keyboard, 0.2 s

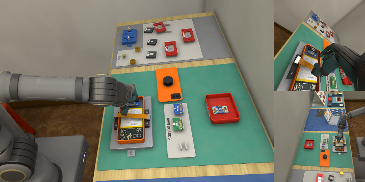R -98 550 491, 1 100 3, 39 -4 92, 14, tips 14 19 90, 14 56 91, 5 36 62. Camera 611, -10 70 71, 99 14 0

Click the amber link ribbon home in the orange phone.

> d2 f7 s7 q6 x1 thumb 0 1 1 index 0 2 0 middle 0 1 2
